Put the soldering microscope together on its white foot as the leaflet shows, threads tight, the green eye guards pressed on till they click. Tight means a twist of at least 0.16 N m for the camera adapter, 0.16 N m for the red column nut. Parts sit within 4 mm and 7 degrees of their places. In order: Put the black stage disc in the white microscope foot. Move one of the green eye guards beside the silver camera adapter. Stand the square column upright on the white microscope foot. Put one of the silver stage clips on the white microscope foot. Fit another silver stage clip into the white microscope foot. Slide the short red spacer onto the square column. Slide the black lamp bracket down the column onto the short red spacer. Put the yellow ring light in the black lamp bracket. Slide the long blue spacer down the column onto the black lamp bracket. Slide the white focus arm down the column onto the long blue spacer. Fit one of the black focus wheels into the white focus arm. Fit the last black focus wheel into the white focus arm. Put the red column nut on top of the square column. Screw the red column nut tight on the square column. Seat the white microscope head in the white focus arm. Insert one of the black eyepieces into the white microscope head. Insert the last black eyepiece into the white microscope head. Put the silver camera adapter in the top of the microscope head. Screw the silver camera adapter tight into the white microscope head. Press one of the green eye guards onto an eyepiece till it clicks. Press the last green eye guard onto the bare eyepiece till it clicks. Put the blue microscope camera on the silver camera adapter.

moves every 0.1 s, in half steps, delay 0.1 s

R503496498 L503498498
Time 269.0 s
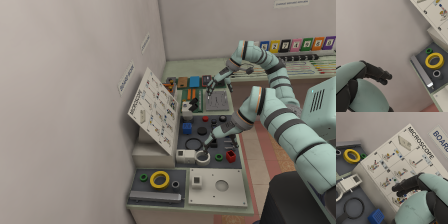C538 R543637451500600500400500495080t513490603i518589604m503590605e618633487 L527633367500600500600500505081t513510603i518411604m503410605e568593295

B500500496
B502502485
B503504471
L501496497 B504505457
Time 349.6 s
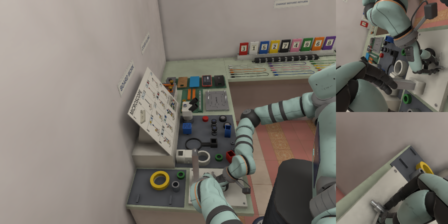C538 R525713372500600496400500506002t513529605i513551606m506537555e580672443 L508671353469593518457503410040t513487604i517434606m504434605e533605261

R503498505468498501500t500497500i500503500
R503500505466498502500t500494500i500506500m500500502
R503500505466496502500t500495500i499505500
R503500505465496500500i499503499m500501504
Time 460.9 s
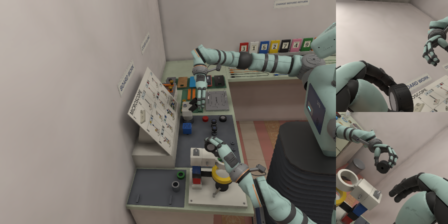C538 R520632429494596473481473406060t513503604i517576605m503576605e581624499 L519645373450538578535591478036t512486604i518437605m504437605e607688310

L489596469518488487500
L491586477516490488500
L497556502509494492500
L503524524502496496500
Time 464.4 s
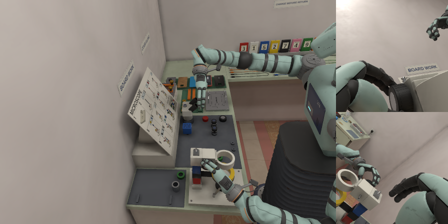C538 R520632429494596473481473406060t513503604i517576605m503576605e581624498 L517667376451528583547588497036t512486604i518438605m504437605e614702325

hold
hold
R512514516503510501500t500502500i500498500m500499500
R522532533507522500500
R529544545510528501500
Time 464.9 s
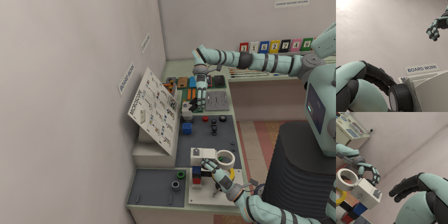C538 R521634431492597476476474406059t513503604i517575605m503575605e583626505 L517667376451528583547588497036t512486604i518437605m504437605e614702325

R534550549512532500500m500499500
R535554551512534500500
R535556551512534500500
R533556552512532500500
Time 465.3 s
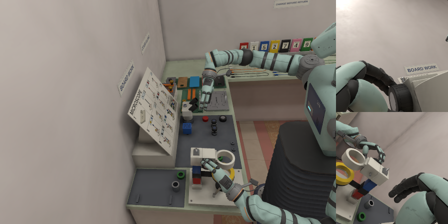C538 R527646442487598486454482413057t513504604i517574605m503574605e592629521 L517667376451528583547588497036t512486604i518438605m504437605e614702325

R533554552513532499500
R533554552513534499500
R532556551513534499500
R532556551513534499500
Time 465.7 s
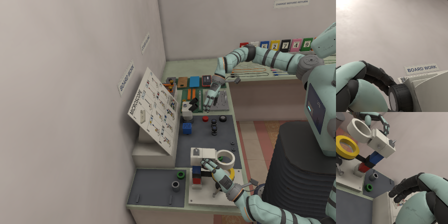C538 R534659454485599500433489427057t513504604i517574605m503574605e600629531 L517667376451528583547588497036t512486604i518438605m504437605e614702325

R532554551514534501500
R532554551513534502500
R531556552512534500500
R531556552513534499500
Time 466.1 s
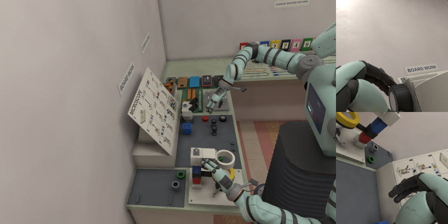C538 R541672465486598513416495446057t513504604i517574605m503574605e606630536 L517667376451528583547588497036t512486604i518438605m504437605e614702325

R532556551514536501500 Lt504479495
R532556551513536502500
R531556552512534500500
R531554552513534499500
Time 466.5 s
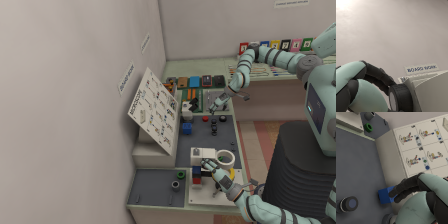C538 R547684475490597524406498467057t513504604i517574605m503574605e608633538 L517667376451528583547588497036t512486604i518438605m504437605e614702325

R531556552513534499500
R530556550514534501500
R531556549514534501500
R530554547512532500500e499524498
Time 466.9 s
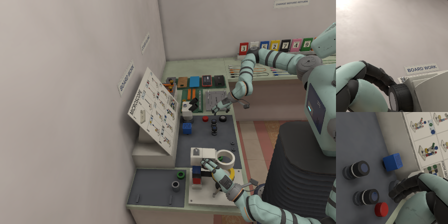C538 R554698488498593536400500495057t513504604i517574605m503574605e610640539 L517667376451528583547588497036t512485604i518437605m504437605e614702325

R526552543510528501500
R516548527507518500500
R508540509
R504522502502502499500
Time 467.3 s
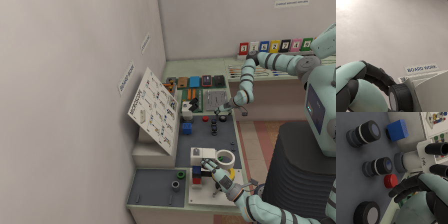C538 R558710496505591542401500512057t513504604i517574605m503574605e610646539 L517667376451528583547588497036t513485604i518437605m504437605e614702325

R503506501
hold
hold
R502508503t500504500i500498500m500497500
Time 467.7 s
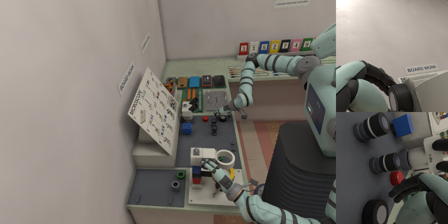C538 R559712496506590542401500513057t513504604i517574605m503574605e610647538 L517667376451528583547588497036t513485604i518437605m504437605e614702325

R502518508t500507500i500496500m500495500
R502518508499500503500i500496500m500495500
R501514506t500506500i500495500m500495500
Rt500504500i500495500m500495500
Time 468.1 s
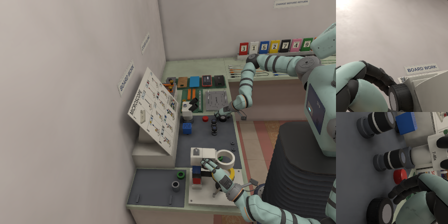C538 R559716497505591542401499513047t513510604i517571605m503570605e611649539 L517667376451528583547588497036t513485604i518437605m504437605e614702325

R501500502t500504500i500495500m500495500
R503498501t500504500i500495500m500495500
Ri500495500m500495500
R502492499t500498500i500495500m500501500
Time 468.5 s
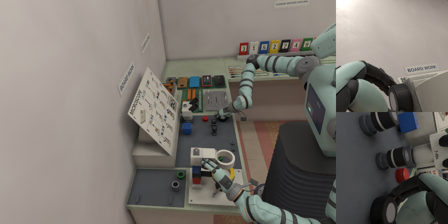C538 R559716497505591542401499513039t513514604i517565605m503565605e611649539 L517667376451528583547588497036t513485604i518437605m504437605e614702325

R500466496497500499500t500506499i500496499m500498499
R497440490493500500500t501515498i500492499m500496499
R489432469481502500500t501523495i500489497m500493498
R479430450468506498500t501521496e485460495
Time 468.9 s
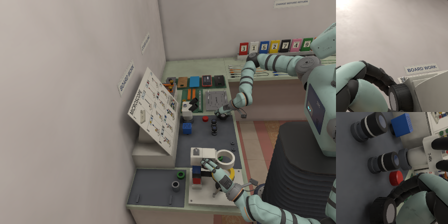C538 R558708495505592538401500513036t513515604i517563605m503564605e611644539 L517667376451528583547588497036t513485604i518437605m504437605e614702325

R474432441464506498500t501521495i500486497m500492498e483464491
R474434441462506499500e485472490
R474436441462506499500e485478490
R474436441462506499500e485482490
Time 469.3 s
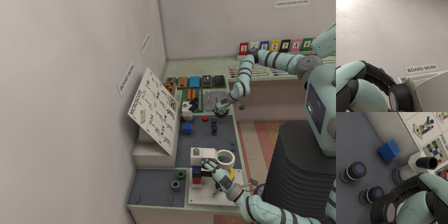C538 R552694481507599511402505517035t513515604i518563605m503564605e607637537 L517667376451528583547588497036t513485604i518437605m504437605e614702325

R474436441462504499500e484484489
R475438443462504499500
R474442441462506499500
R475446438462506499500
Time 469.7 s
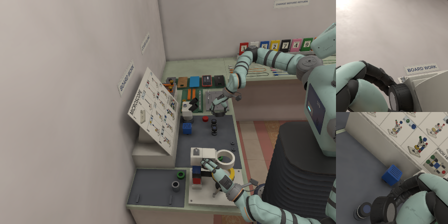C538 R546681467508598483402511518035t513515604i518563605m503564605e603634534 L517667376451528583547588497036t513485604i518437605m504437605e614702325

R474452436462506499500
R473458435462506499500
R472464433462506502500
R472472430462506502500
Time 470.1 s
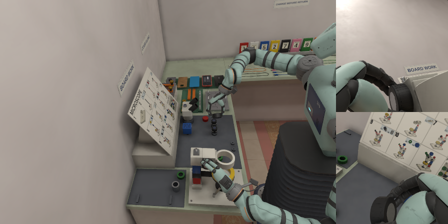C538 R539671452508589456403518519035t513515604i518563605m503564605e598636529 L517667376451528583547588497036t513485604i518437605m504437605e614702325

R470480427462506499500
R469486425462506499500t503520495i499487497
R468494423462506499500
R467498422463506501500
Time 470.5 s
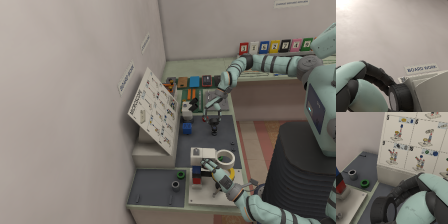C538 R532667434506573432404524517035t513515604i518563605m503564605e592643520 L517667376451528583547588497036t513485604i518437605m504437605e614702325

R468502419463506501500
R468502419461506500500
R470504422463506501500
R473504428468506501500
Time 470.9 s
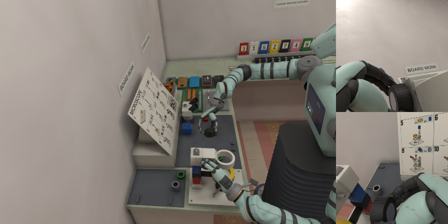C538 R524666416504551414405529513035t514515604i517563605m503564605e587654508 L517667376451528583547588497036t513485604i518437605m504437605e614702325

R482502439479504501500
R491500454491502501500 Lt502480496i499514497
R499498475497502502500
R503498493
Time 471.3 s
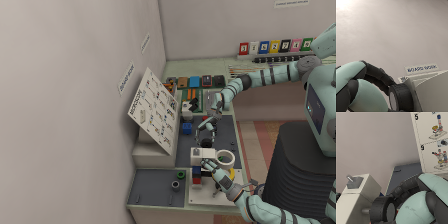C538 R520667403502540408406531511035t514515604i517563605m503564605e585658499 L517667376451528583547588497036t513486604i518438605m504437605e614702325

hold
Rt500520495m501492498
hold
hold
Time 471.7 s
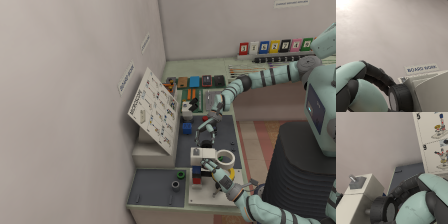C538 R520667403501540408405530512035t514515604i517563605m503564605e585658499 L517667376451528583547588497036t512486604i517438605m504437605e614702325

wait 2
R502496503
hold
R504496502
hold
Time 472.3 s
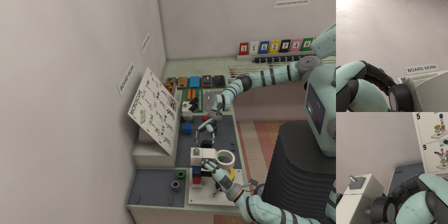C538 R520667403501540408405530512035t513515604i517563605m504564605e585658499 L517667376451528583547588497036t512486604i517438605m504437605e614702325

R504496500502500499500
R505496497504500500500
R504494495504500500500
R502494492
R502496492
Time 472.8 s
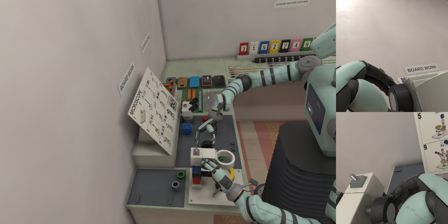C538 R520667402502542409406530512035t513515604i517563605m504564605e584657498 L517667376451528583547588497036t512486604i517438605m504437605e614702325

R502498492
R502496492
R500496493
R503496493t503520495
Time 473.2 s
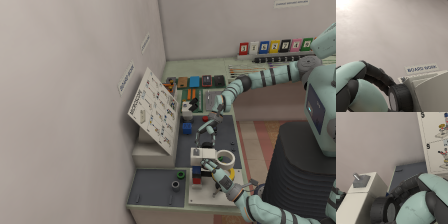C538 R519667400502542409406530513035t512516604i517563605m504564605e583657496 L517667376451528583547588497036t512486604i517438605m504437605e614702325

hold
hold
hold
hold
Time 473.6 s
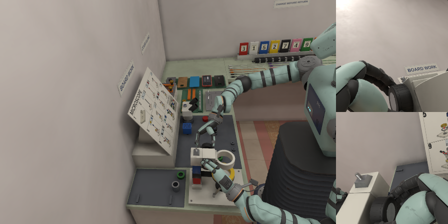C538 R519667399502542409406530512035t513516604i517563605m504564605e583657496 L517667376451528583547588497036t512486604i517438605m504437605e614702325

hold
hold
R505494501
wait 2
R503496498
R503496493
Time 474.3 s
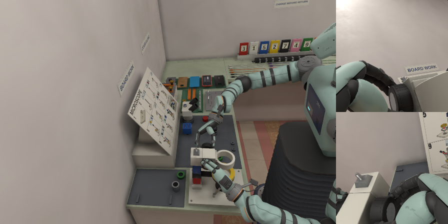C538 R519667399502542409406530513035t514516604i517563605m504564605e583657495 L517667376451528583547588497036t512486604i517438605m504437605e614702325

R504494491
R502494492
R502496492
R503496493
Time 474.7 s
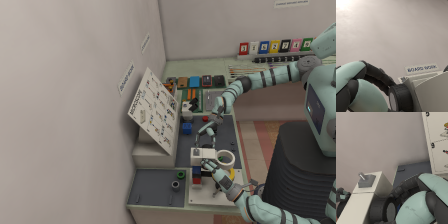C538 R519667397502542409406530512035t514516604i517564605m504564605e583657494 L517667376451528583547588497036t512486604i517438605m504437605e614702325

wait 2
Rt501515497i500490498m500494499 Lt502484497i500510498m500505498
Rt500505500i500496500m500498500 Lt501495500i500503500m500502500
Rt500499500i500501500m500501500 Lt500501500i500499500m500499500
R504496500t500499500i500501500m500501500 Lt500501500i500499500m500499500
Rt500499500i500502500m500502500 Lt500501500i500498500m500498500
Rt500498500i500502500m500502500 Lt500502500i500498500m500497500
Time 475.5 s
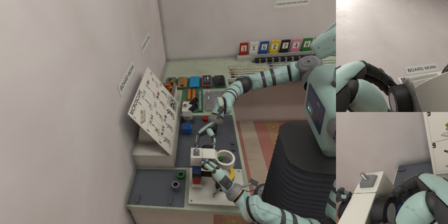C538 R519667396502542409406530512039t513514604i517566605m504566605e582656493 L517667376451528583547588497040t512488604i517436605m503436605e614702325

Rt500494500i500505500m500505500 Lt501505500i500494500m500494500
Rt500492500i500508500m500508500 Lt501507500i500492500m500493500
Ri500505500m500506500 Lt501505500m500494500
Rm500502500 Lt500502500
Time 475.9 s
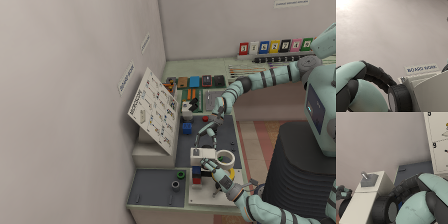C538 R519667396502542409406530512051t513508604i517572605m504572605e582656493 L517667376451528583547588497051t512493605i517430605m503430605e614702325

hold
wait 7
R503494505 L504494500
R503482524 L515486482
R501466541 L523472465
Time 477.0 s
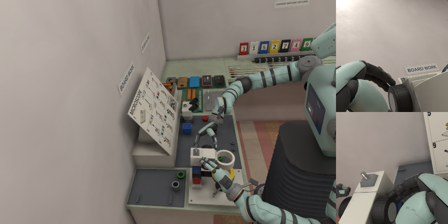C538 R519666397502542409406530512054t513506604i517573605m503573605e583656495 L517666375451528583547588497054t512494605i517428605m503427605e615702324

R502438534 L520442472
R504414519 L513414487
R502406508 L507406496e471438436
R501410502 L503412501e469432440
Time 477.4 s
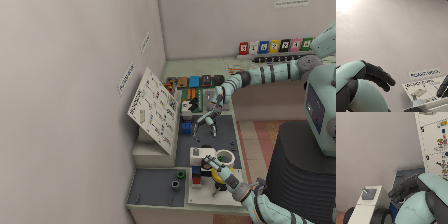C538 R519652403501542409406530513054t513506604i517573605m503573605e581646498 L521653370451529583547588497054t512494605i517428605m503427605e613692311

R503430501 L501430502e473444455
R504450502 L504450502e483460471
R504472502 L504472502e490480487
Le496496500
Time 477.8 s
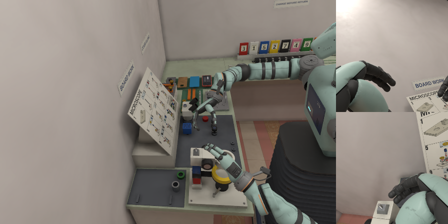C538 R519639403502542409406530512054t513506604i517573605m503573605e580639497 L521640370451529583547588497054t512494605i517428605m503427605e609682303

hold
hold
hold
hold
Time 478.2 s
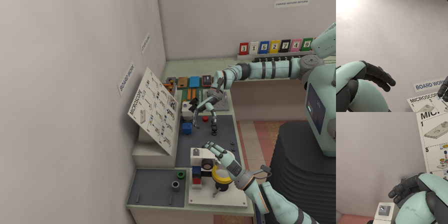C538 R519638403502542409406530512054t513506604i517573605m503573605e580639497 L521640370451528583547588497054t512494605i517428605m503427605e609682303

B501504505
B504515518
B508530535
B510542549
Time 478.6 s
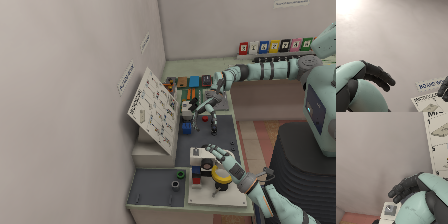C538 R518638392506541409405530507054t513506604i517573605m503573605e573639487 L521639359447529580547589499054t512494605i517428605m503427605e613682295

B511549557
R500498488503500501500 B512550558
B511545551
B508533538
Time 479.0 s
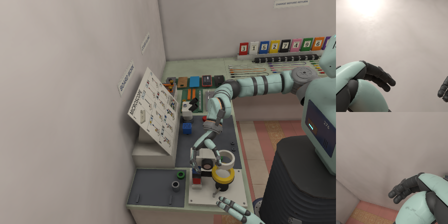C538 R514639344522543412405530492054t513506604i517573605m503573605e554639451 L523641312434528570546588508054t512494605i517428605m503427605e625682269

B504517521
hold
R504494519
L501494509498500501500
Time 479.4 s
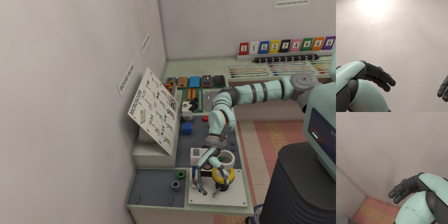C538 R516638338525542413405530488054t513506604i517573605m503573605e550639445 L526639306432529567546588509054t512494605i517428605m503427605e628681263

hold
hold
hold
hold
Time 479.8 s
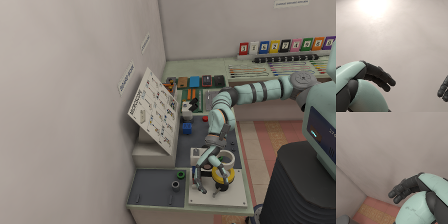C538 R516639336525543413405530488054t513506604i517573605m503573605e550639444 L526640304432528568546589509054t512494605i517428605m503427605e628683264

hold
hold
R504498507t500502500 L502494503
R508498530505494504500t500505500i500498500m500499500 L502480511493506500500
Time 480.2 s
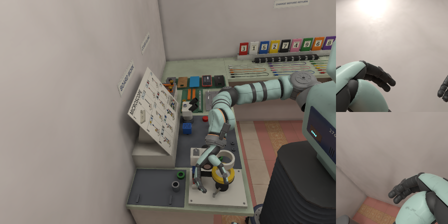C538 R516638337525543413405530488054t513506604i517573605m503573605e551639444 L526639305432528567546589509054t512494605i517428605m503427605e628682264

R511498561508490509500t500516499i500490500m500495499 L503468524483514499500
R516498589510486513500t500504500i500498500m500498500 L503484545475518496500
R519498605514482515500t500497500 L505506562470522497500
R519498610515480517500 L504518570470524497500
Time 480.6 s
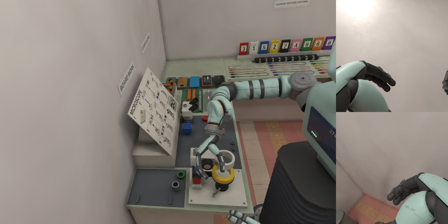C538 R519639354529552419405523481043t513513604i517569605m504570605e552639460 L526638314442541570547587488054t512494605i517428605m503427605e622675260

R521500609514480515500 L504524570470522497500
R520502607514480515500t500498500 L506526569470522497500
R520500607514480515500 L506526569470524497500
R521500609514482515500 L505526571470524497500
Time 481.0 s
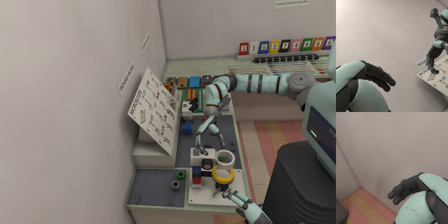C538 R522640375532561428405515471049t513509604i517570605m504570605e557639474 L527644327453556568545582464054t512494605i517427605m503427605e616672260

R521502609515482517500 L505524571470522497500
R520508607516480516500 L506522569471522499500
R518518604516478516500e549512559 L505522562473520498500
R515530600515478517500e551520554 L504518549479516496500
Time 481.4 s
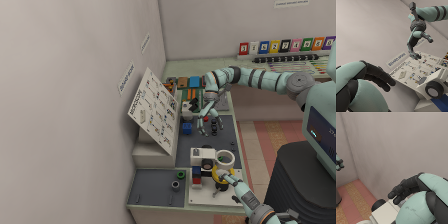C538 R526643401533574441410506458049t513509604i517570605m504570605e571640494 L528651344466573560537569437054t512494605i517427605m503427605e603665262

R513540597515480517500e553520550 L503510533485512498500
R514546594516480516500e555518546 L503504517
R516548593516480516500e554516540 L503498505
R515548591516480516500
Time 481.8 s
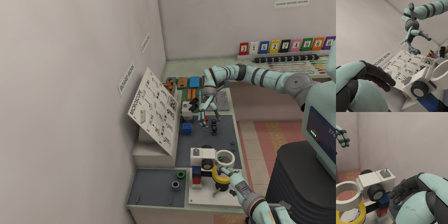C538 R529654422530584455416500445049t513509604i517570605m504570605e583644505 L528653348470577556534564431054t512494605i517427605m503427605e598663263

R513550592516480516500
R513550592515480517500
R513550592515480517500
R513552592517480518500
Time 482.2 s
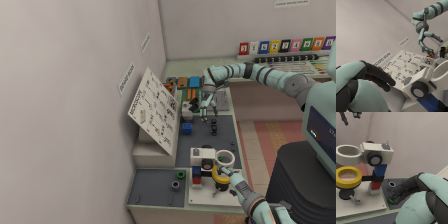C538 R532665443524592468425497433049t513509604i517570605m504570605e596646512 L528653348470577556535564431054t512494605i517427605m503427605e598663263

R513552592517480518500
R514550594516480516500e542522512
R514550594516480516500e541524510
R513552592516480516500
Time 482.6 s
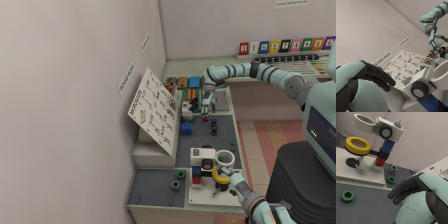C538 R534677464516597482437496423049t513509604i517570605m504570605e607650516 L528653348470577556535564431054t512494605i517427605m503427605e598663263

R515552591517480518500
R516552593517480518500
R513554592515480517500
R508560588513484513500
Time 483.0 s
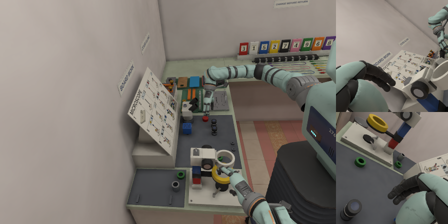C538 R536689484505600495449498414049t513509604i517570605m504570605e615655517 L528653348470577556535564431054t512494605i517427605m503427605e598663263

R502566582511488510500
R493570570508494505500
R488572554
R486560532503500501500
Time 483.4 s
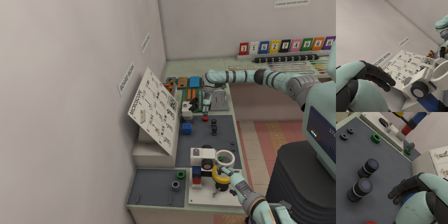C538 R535704499501600499454499411049t513509604i517570605m504570605e615663514 L528653348470577556535564431054t512494605i517427605m503427605e598663263

R488546512
R495524503
hold
hold
